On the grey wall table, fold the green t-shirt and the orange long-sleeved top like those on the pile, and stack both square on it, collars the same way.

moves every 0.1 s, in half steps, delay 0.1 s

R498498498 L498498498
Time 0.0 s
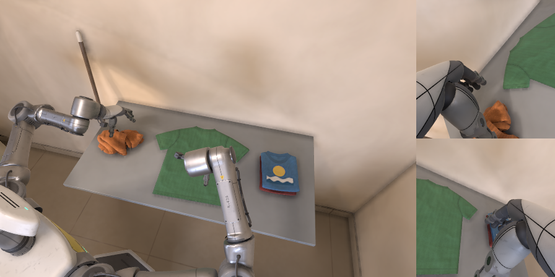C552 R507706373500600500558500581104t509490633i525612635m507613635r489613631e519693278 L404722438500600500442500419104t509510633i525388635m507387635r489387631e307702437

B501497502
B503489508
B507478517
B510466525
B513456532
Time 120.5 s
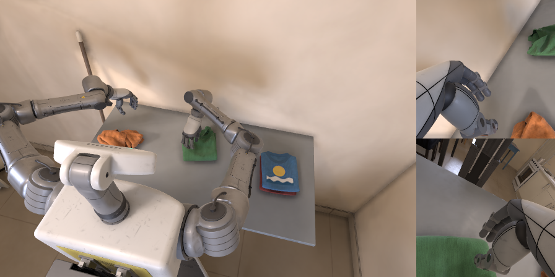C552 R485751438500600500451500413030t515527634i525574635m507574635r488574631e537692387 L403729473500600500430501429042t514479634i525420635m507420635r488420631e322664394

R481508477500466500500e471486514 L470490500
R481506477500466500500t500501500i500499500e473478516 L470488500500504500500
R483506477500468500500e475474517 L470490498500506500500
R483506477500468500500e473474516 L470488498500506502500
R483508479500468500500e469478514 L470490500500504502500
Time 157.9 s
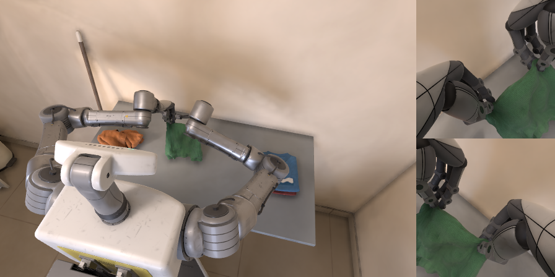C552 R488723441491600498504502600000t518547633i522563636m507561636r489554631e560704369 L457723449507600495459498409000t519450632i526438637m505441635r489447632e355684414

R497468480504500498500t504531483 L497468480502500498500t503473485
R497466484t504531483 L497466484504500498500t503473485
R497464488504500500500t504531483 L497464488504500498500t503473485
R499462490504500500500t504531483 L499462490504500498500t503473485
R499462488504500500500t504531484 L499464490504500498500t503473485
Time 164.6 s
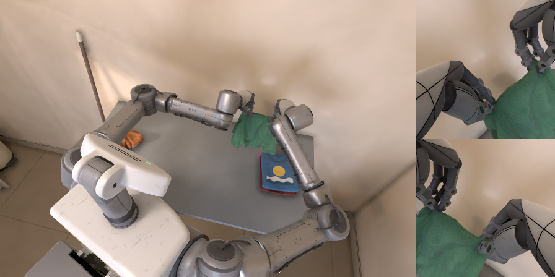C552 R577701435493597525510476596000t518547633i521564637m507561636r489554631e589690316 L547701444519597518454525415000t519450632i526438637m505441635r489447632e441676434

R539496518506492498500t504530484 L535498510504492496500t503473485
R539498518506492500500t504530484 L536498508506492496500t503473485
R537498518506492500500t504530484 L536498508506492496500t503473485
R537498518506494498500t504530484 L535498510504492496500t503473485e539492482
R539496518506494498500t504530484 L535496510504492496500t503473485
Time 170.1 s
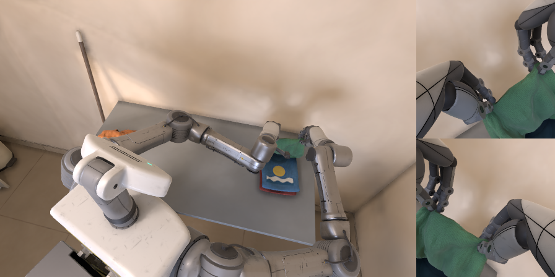C552 R606723420489591540494459591000t518547633i521564637m507561636r489554631e593700292 L574723424521591536471541413000t519449632i527439637m505441635r489448632e471690411

R492514469t504530484 L492516467t503473485
R492514467t504530484 L494514468t503473485e509508486
R493510476t504530484 L493510476t503473485e509502490
Rt504530484 Lt503473485
R496498498500498500500t504530484 Lt503473485
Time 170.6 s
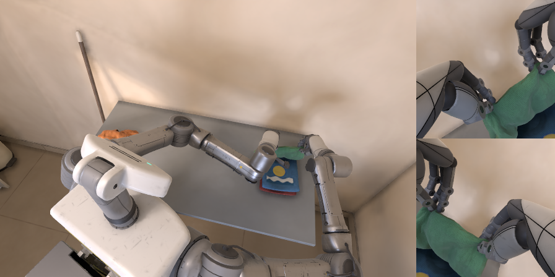C552 R605727412489591540494459591000t518547633i521564637m507561636r489554631e593702284 L573727416521591536471541413000t519449632i527439637m505441635r489448632e472693409

Rt504530484 L496498502t503473485
R496498500t504530484 Lt503473485
Rt504530484 Lt503473485
Rt504530484 Lt503473485
Rt504530484 Lt503473485
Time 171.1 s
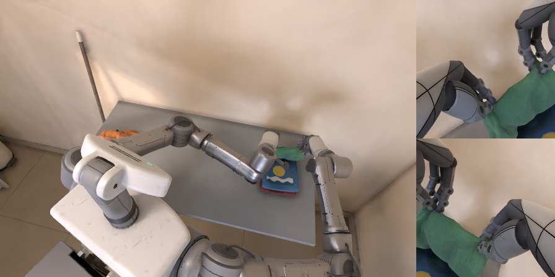C552 R605727412489591540494459591000t518547633i521564637m507561636r489554631e593702284 L573727416521591536471541413000t519449632i527439637m505441635r489448632e472693409

R492496500t504530484 Lt503473485
Rt504530484 Lt503473485
Rt504530484 Lt503473485
Rt504530484 Lt503473485
Rt504530484 Lt503473485
Rt504530484 Lt503473485
R496502494t504530484 L496502494t503473485
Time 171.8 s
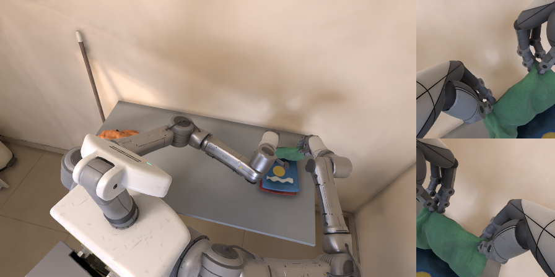C552 R604727412489591540494459591000t518547633i521564637m507561636r489554631e593702284 L573727416521591536471541413000t519449632i527439637m505441635r489448632e472693409

R497510486t504530484 L497510484t503473485
R497516478t504530484 L497518476t503473485
R498520474t504530484 L498520474t503473485
R498520474t504530484 L497520476t503473485
R495520476t504530484 L495520476t503473485
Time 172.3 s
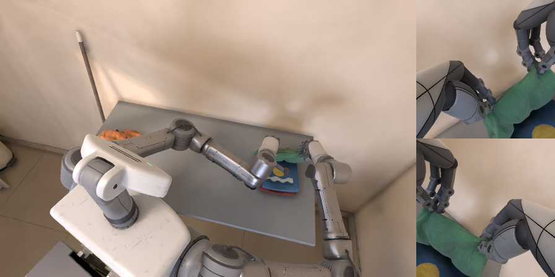C552 R604731407489591540494459591000t518547633i521564637m507561636r489554631e592703280 L573731411521591536471541413000t519449632i527439637m505441635r489448632e473695406

R495518476t504530484 L495520476t503473485
R495518476t504530484 L497520476t503473485
R497518476t504530484 L497518476t503473485
R497520476t504530484 L497518476t503473485
R497518476t504530484 L495520476t503473485
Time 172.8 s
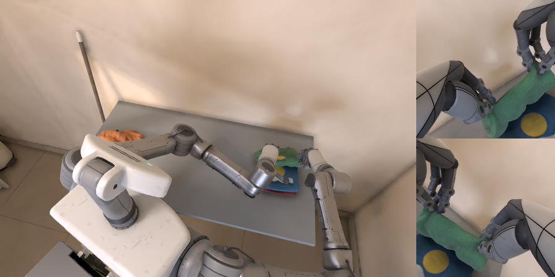C552 R604738401489591540494459591000t518547633i521564637m507561636r489554631e591706273 L574738404521591536471541413000t519449632i527439637m505441635r489448632e475700402

R497518476t504530484 L495520476t503473485e509508484
R495520476t504530484 L495520476t503473485e509506486
R493522478t504530484 L495520478t503473485
R493522478t504530484 L495522478t503473485
R493520480t504530484 L495520480t503473485e505506486
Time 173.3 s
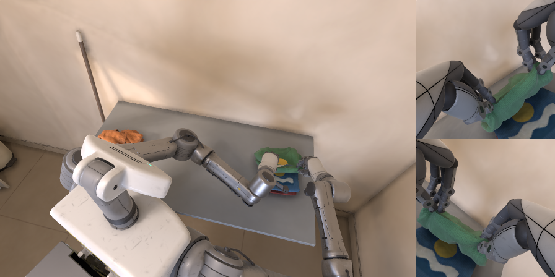C552 R604743395489591540494459591000t518547633i521564637m507561636r489554631e590707268 L573743399521591536471541413000t519449632i527439637m505441635r489448632e476702399

R493520480t504530484 L493520480t503473485e509494490
R495520480t504530484 L493522480t503473485e512484495
R495522478t504530484 L495522478t503473485e516480495
R495522478t504530484 L495520478t503473485e516480493
R493524480t504530484 L493522480t503473485e514482493
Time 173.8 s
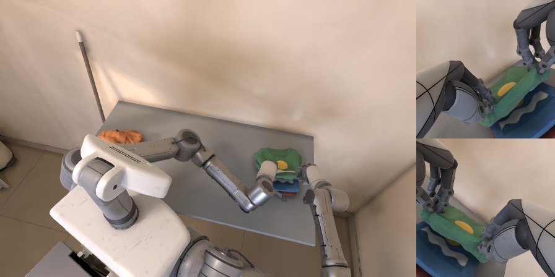C552 R603750389489591540494459591000t518547633i521564637m507561636r489554631e588709262 L573750393521591536471541413000t519449632i527439637m505441635r489448632e479700397

R491526483t504530484 L491526483t503473485e511492491
R491528485t504530484 L491528485t503473485e507506486
R491530485t504530484 L491530485t503473485e503514484
R493524488t504530484 L493524488t503473485
Rt504530484 Lt503473485
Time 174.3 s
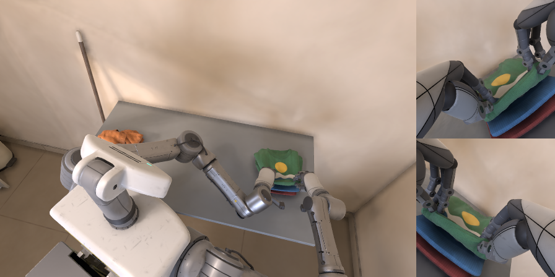C552 R602758385489591540494459591000t518547633i521564637m507561636r489554631e586712259 L571758389521591536471541413000t519449632i527439637m505441635r489448631e480701394

R496500498t504530484 L496500498t503473485
Rt504530484 Lt503473485
Rt504530484 Lt503473485
Rt504530484 Lt503473485
Rt504530484 Lt503473485
Rt504530484 Lt503473485
Rt504530484 Lt503473485
Rt504530484 Lt503473485
Rt504530484 Lt503473485
Rt504530484 Lt503473485
Rt504530484 Lt503473485
Rt504530484 Lt503473485
Rt504530484 Lt503473485
Rt504530484 Lt503473485
Rt504530484 Lt503473485
Rt504530484 Lt503473485
Rt504530484 Lt503473485
Rt504530484 Lt503473485
Rt504530484 Lt503473485
Rt504530484 Lt503473485
Rt504530484 Lt503473485
Rt504530484 Lt503473485
Rt504530484 Lt503473485
Rt504530484 Lt503473485
Rt504530484 Lt503473485
Rt504530484 Lt503473485
Rt504530484 Lt503473485
Rt504530484 Lt503473485
Rt504530484 Lt503473485
Rt504530484 L496500500t503473485
R494502498498500500500t504530484 L496504500498500500500t503473485
R494508498496500500500t504530484 L496508500496500502500t503473485
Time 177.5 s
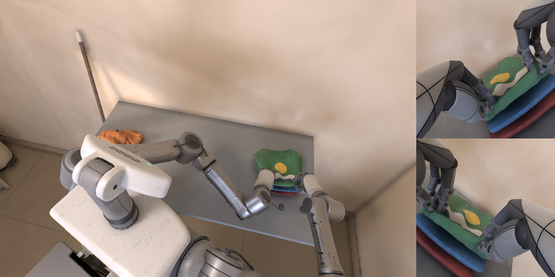C552 R602758385489591540494459591000t518547633i521564637m507561636r489554631e586712259 L571758389521591536471541413000t519449632i527439637m505441635r489448632e480701394

R494510498496500500500t504530484 L494510498496500502500t503473485
R494508498496500500500t503530484i500475489 L494508498496500500500t503474486m501510495
R494504496496500500500t502520491i500479492m499491496r500502500 L496504496496500500500t501483492i495519492m501507497r500497500
R494500496t500504498i502489496m499497498r500506500 L496500494t499498499i497509496m501503499r500494500
R496500494498500500500t498491501i503499498m500503499r500508500 L496500494t498512502i498499498m500496500r500489500
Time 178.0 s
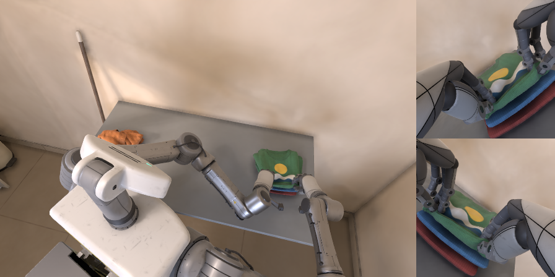C552 R601760384489592537494463593000t518546633i522564637m506561636r489556631e586712259 L570760388520592533471537412000t519449632i527439637m506441635r489446631e479703394

R496500494498500500500t499493502i503497499m500500499r500506500 L496500494498500500500t498510503i497502498m500499500r500494500
R496498494t498490501i502502499m500503500r500506500 L496498494t498514503i498498499m500496500r500493500
R496498494498500500500 L496498494498500502500t499507501r500497500
R496496494t499491500i500506499m500506500r500506500 L496498492t499506500i500494500m501494499r500494500
R496496494498500500500t500499500i500502500m500503500r500502500 L496498492t500500499i500498501m501498500r500499500
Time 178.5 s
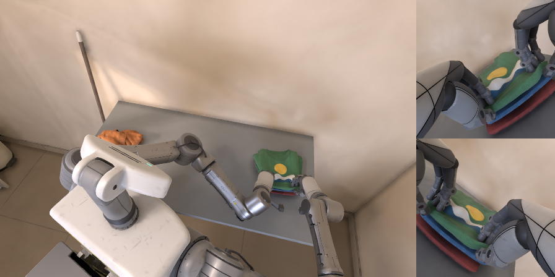C552 R601761383489593535494464593013t516535634i526564635m506564635r489564631e586712258 L570761387519593531471536411011t516464635i524438635m506436636r489437631e479703394

R496496494t500498500i499504501m500506500r500504500 L496496494498500500500t500502500i500496501m500495500r500496500
R494498494498500498500m500503500r500503500 L496496494i500498500
R494498494t499496500i499506500m500505500r500507500 L496498494t499505500i500494499m500493499r500494500
R496496492498500500500t500499500i500502500m501500500r500502500 L496498492498500500500t500502500i500498500m499500500r500499500
R496490492496500500500t499496500i500504500m500503500r500504500 L496492492496500502500t499504500i500496500m500499500r500496500e508486500
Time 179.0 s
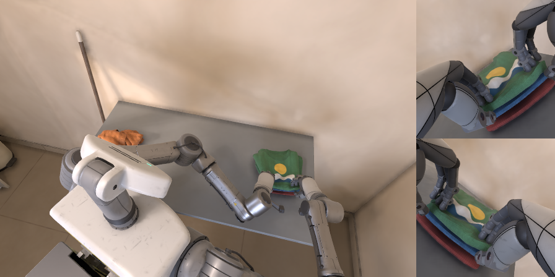C552 R601761381489593534494465594024t515531634i525570635m506571635r489571631e586711257 L570760385519593530471535411021t516467634i524431635m507429635r489431631e479703393

R497486490494500500500t500499500i500501500m500501500r500501500 L497486490494500502500e510476507
R495482490494500500500t499495500i500504500m500504500r500505500 L496482492494500502500t499506500i500494500m500495500r500494500e510474507
R495482490494500500500t500499500i500501500m500501500r500501500 L495482490494500502500t500501500i500499500m500499500r500499500e508478504
R495482490494500500500t499496500i500504500m500503500r500504500 L495482490494500502500t499504500i500497500m500496500r500497500e510476505
R496480494492500500500i500503500m500503500 L494480494494502502500t499504500i500497500m500497500r500496500e505470512
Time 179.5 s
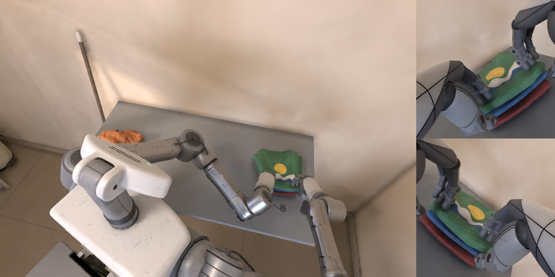C552 R601757378489595529494471595031t515527634i525574636m507574635r489575631e588707255 L570757382517595525470529409029t515472634i524427635m506427635r489426631e481697395

R503468510488498499500 L485468511490510505500m500496500r500496500e492456540
R511456525484494497500 L474456529486518507500e470452566
R512450533482492497500t500499500 L469450542484522507500e458452576
R512448535482494499500 L469450542484522507500e454452571
R512448533482494499500 L470448538484522507500e450458565
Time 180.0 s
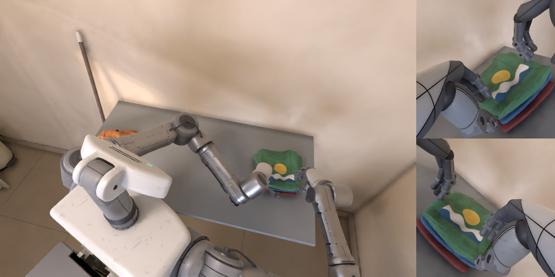C552 R603748383490598517490482598036t514525634i525577636m507577635r489577631e592701263 L565748388515598513458518411036t514476634i525424636m506423635r489423631e476688407

R512450531484494497500 L470450536485522509500e447474557
R510452537484496495500 L470456538489524511500e449478549
R507458545484500493500 L470466540493524512500e453470543
R507460549484500491500 L470468540493524512500
R507462549486500491500 L468468540495524512500
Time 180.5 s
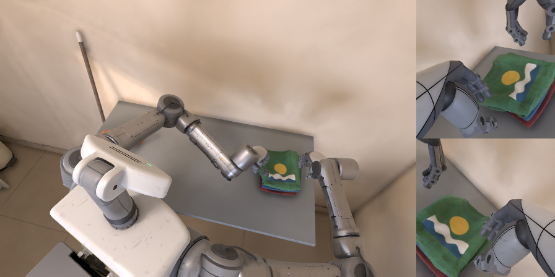C552 R607736393494600500486499599036t514525634i525577636m507577635r489577631e597692283 L557737398506600499437504423037t514476634i525424636m506423635r489423631e460677424

R507462549486500491500 L468468540495522512500
R507462547486500491500 L470466540495522514500
R507460547486500491500 L470468540495524514500
R508464543486500491500 L472470534495522512500
R502476526 L483480521
